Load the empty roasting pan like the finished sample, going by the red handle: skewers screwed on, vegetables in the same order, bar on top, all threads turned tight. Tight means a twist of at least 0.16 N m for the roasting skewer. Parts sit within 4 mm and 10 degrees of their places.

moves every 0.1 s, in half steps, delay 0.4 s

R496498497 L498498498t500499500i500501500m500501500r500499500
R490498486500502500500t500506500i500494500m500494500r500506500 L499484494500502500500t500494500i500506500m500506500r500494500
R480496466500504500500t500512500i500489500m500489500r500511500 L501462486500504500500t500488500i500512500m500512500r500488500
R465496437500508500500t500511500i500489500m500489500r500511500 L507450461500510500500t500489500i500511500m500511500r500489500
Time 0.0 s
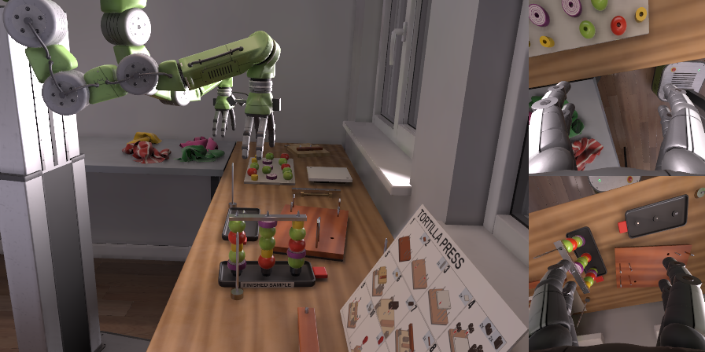C517 R496570544500600500523500597126t518426647i518574647m482574647r482426647e421522531 L457595727500600500477500403126t518574647i518426647m482426647r482574647e417548663

R451496412500512500500t500509499i500490499m500490499r500510499 L517452428500520500500t500491500i500511500m500511500r500489500
R443496398500514500500t500506500i500489500m500489500r500511500e452522461 L526466401500528500500t500494500i500511500m500511500r500489500
R441494390500516500500t500505500i500489500m500489500r500511500 L530480388500532500500t500495500i500511500m500511500r500489500
R441496390500516498500t500505500i500488500m500488500r500512500e458534464 L533490384500534500500t500495500i500511500m500511500r500489500
R440496394498516498500t500507500i500489500m500489500r500511500e459544466 L535496384498534500500t500493500i500511500m500511500r500489500
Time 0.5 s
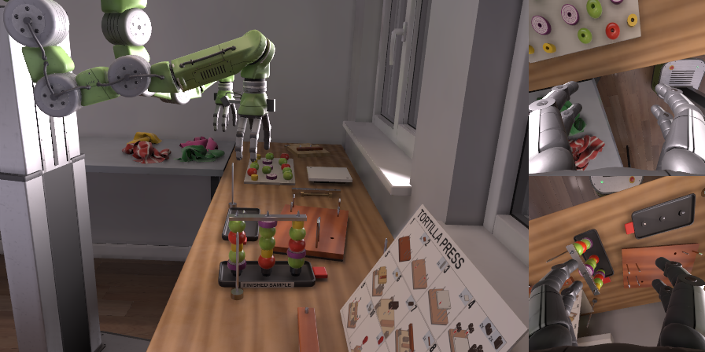C517 R489569532500600500529500596105t518439647i518560647m482560647r482440647e414524526 L460587719500600500469500405105t518560647i518440647m482440647r482560647e417546658

R440494394495516495500t500508500i500489500m500489500r500511500 L535496384498534502500t500492500i500511500m500511500r500489500
R440492394494516491500t500508500i500488500m500488500r500512500 L535494384498534502500t500492500i500511500m500511500r500489500
R438494393492516488500t500509500i500495500m500495500r500505500e453540477 L533494384498534500500t500491500i500512500m500512500r500488500e482466444
R436494391490516486500t500509500i500495500m500495500r500505500e457546480 L533494382498534500500t500491500i500506500m500506500r500494500
R436494391487516483500t500509500 L535494382498534500500t500492500i500505500m500505500r500495500
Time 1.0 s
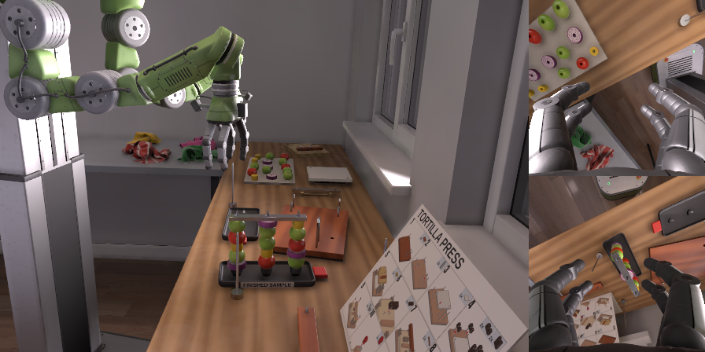C517 R473568500505600499544499590075t518451647i518542647m482542647r482458647e400533516 L470584685500600501439501421074t518549647i518459647m482459647r482541647e414547640

R436494393485516481500t500503500i500493499m500493499r500507499 L535496382498534500500t500489500i500504500m500504500r500496500
R437492397482516476500t500514497i500476494m500476494r500524494 L535494384498534500500t500496499i500508498m500508498r500492498
R437494399480516474500t500501500i500498500m500498500r500502500 L531494384500534500500t500485496i500525493m500525493r500475493
R437492399478516474500t500501500i500507501m500507501r500493501 L527492383502534500500t500496500i500499500m500499500r500501500
R435490399475516471500 L522490380502536502500t500490498i500508498m500508498r500492498
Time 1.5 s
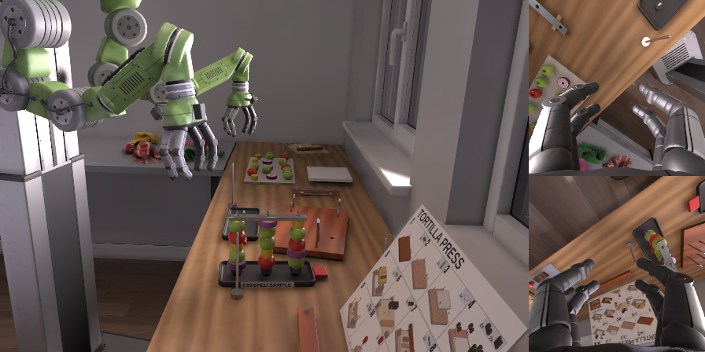C517 R456566471521597487557499583053t518463647i518532646m482532646r482468646e387544511 L480582654500600501417501444050t518534647i518469647m482469647r482531647e411543628

R436492401473516471500 L516488379504536503500t500504502i500488503m500488503r500512503
R441494408474516473500 L510488378506536501500
R450494426477512480500t500499500 L502486376508536501500
R463496447482510485500 L498484378510538502500
R479498470490506490500 L491482379512538500500
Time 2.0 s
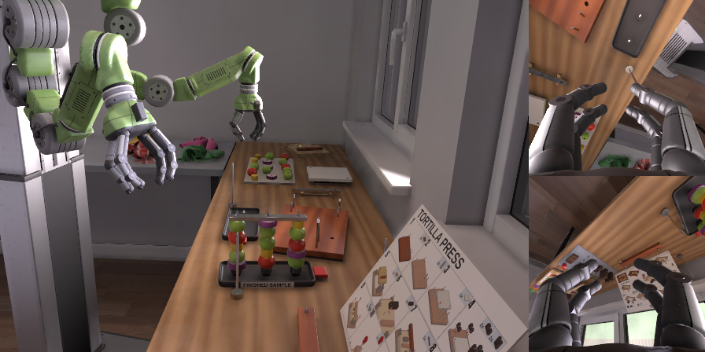C517 R440564443541583463568499574052t518466646i518534646m482534646r482466646e376558512 L486580621499600505403500474035t518527646i518476646m482476646r482524646e414542619

R492498488 L485484379512538500500
L479482378514538499500
L473480379517538497500
L469480381517538497500
L469480381515536495500
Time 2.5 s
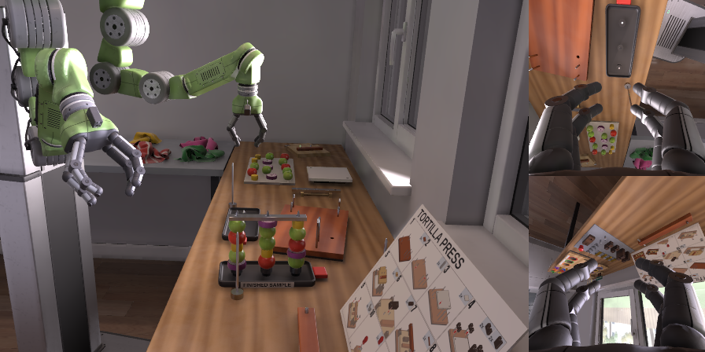C517 R434563432547574452572499570053t518465646i518534646m482534646r482466646e372564514 L485576588502598517400500510044t518530647i518470647m482470647r482530647e416538608

L469480381516536493500
L467478380516538493500
L467480380516538491500
L467480380514538490500e491478425
L466480384512538490500e489478427
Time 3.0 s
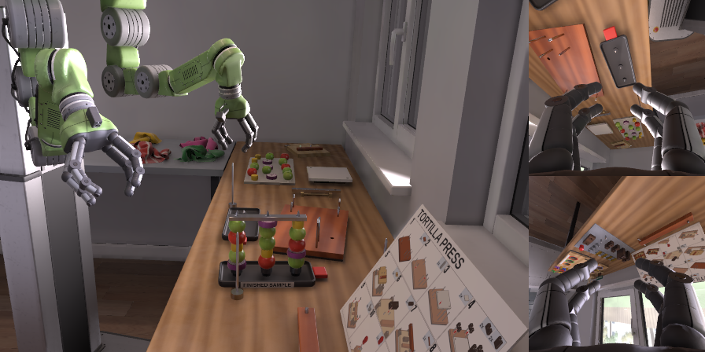C517 R434563432547574452572500570053t518465646i518534646m482534646r482466646e372564514 L477571555515594531410500544044t518530647i518470647m482470647r482530647e416531592

R497498504 L467482390510536488500e486482430
L474486410508530489500e486490441
L481488436505522493500
R499498504 L490492466501512494500
L496496489
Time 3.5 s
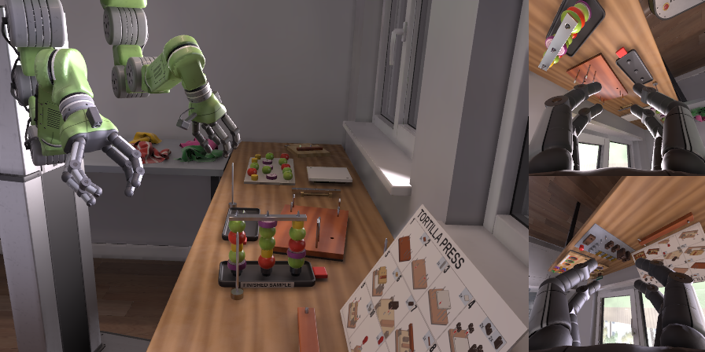C517 R434563432547574452572500570053t518465646i518534646m482534646r482466646e372563514 L470566526533587536428499569044t518530647i518470647m482470647r482530647e414525571

hold
hold
hold
hold
hold
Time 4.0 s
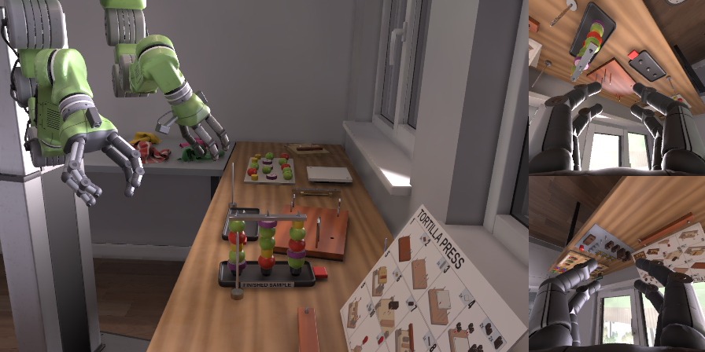C517 R434563432547574452572500570053t518465646i518534646m482534646r482466646e372564514 L467564516541585534436500576044t518530647i518470647m482470647r482530647e412524565

R495498503 L497498504
hold
hold
hold
hold
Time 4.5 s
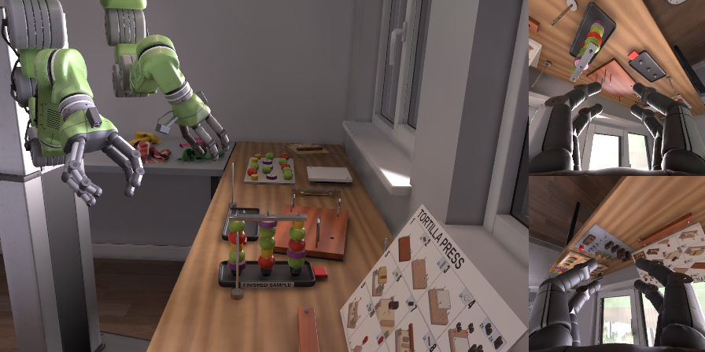C517 R434563432547574452572500570053t518465646i518534646m482534646r482466646e372564514 L467564516541585534436500576044t518530647i518470647m482470647r482530647e412524565

E497500
E479500
E451499
E425499
E416499
E429499
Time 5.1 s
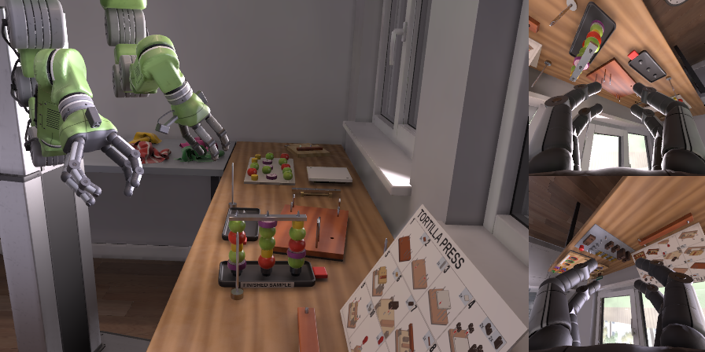C517 R434563432547574452572500570053t518465646i518534646m482534646r482466646e372564514 L467564516541585534436500576044t518530647i518470647m482470647r482530647e412524565

hold
hold
hold
hold
hold
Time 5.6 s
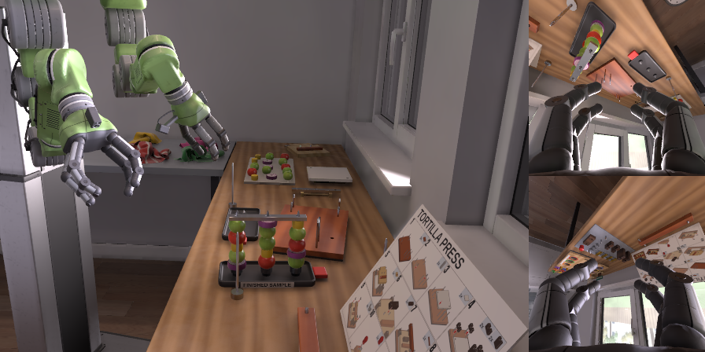C517 R434563433547574452572500570053t518465646i518534646m482534646r482466646e372564514 L467564516541585534436500576044t518530647i518470647m482470647r482530647e412524565

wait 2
R499500502 L499502504
R499510502e499508502 L499512504e501512498
R499526502e499524502 L499528502e501528498
R499542502e499540502 L499542502e501542498
R499552502e499548502 L499550502e501550498
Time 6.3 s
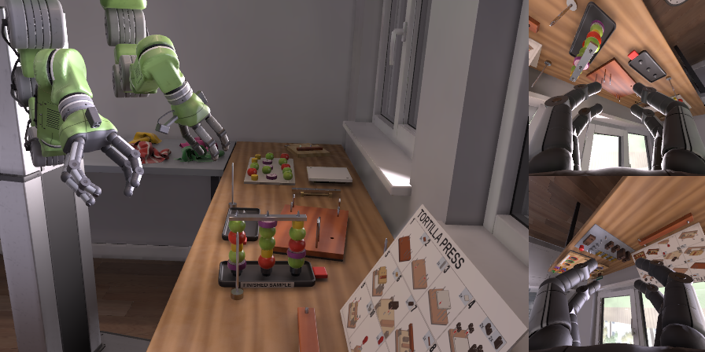C517 R434563432547574452572500570053t518465646i518534646m482534646r482466646e372564514 L467564516541585534436500576044t518530647i518470647m482470647r482530647e412525565

R499550502e499548502 L499550502e500550498
R499544502e500546500 L499546502e500546498
R499540502e501544498 L499542502e501544498
R499538502e501544498 L497540503e501542498
R499530502e503540495 L499532502e501536498
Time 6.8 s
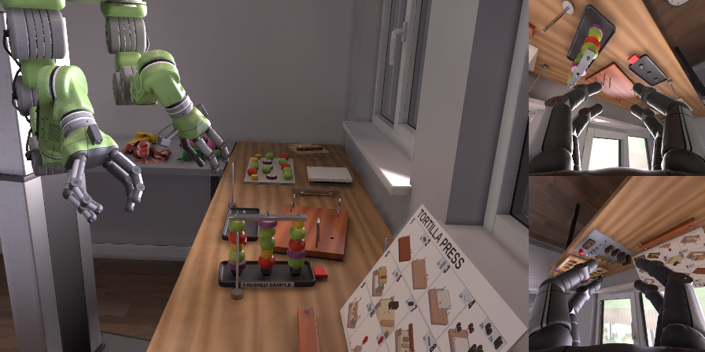C517 R434574433547574452572500570053t518465646i518534646m482534646r482466646e371574515 L467575516541585534435500576044t518530647i518470647m482470647r482530647e412536565

R499516502e504528493 L499516502e501522498
hold
hold
L497500505
hold
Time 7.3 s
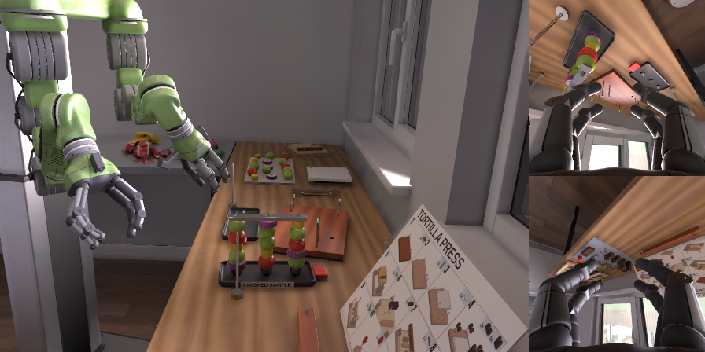C517 R434584432547574452572500570053t518465646i518534646m482534646r482466646e371584514 L467586516541585534435500576044t518530647i518470647m482470647r482530647e412546565

hold
B500497501
B501491504
R498500500 B502482507
B503472511
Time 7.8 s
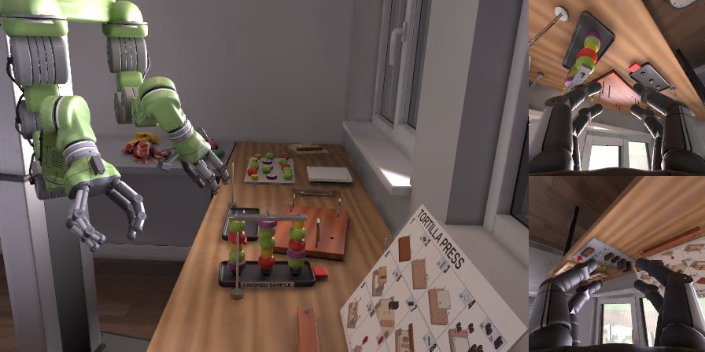C517 R434584432547574452572500570053t518465646i518534646m482534646r482466646e371585514 L467586517541585534436500576044t518530647i518470647m482470647r482530647e412546565

B504463514
B505457517
B506452518
B506448520
B506446521
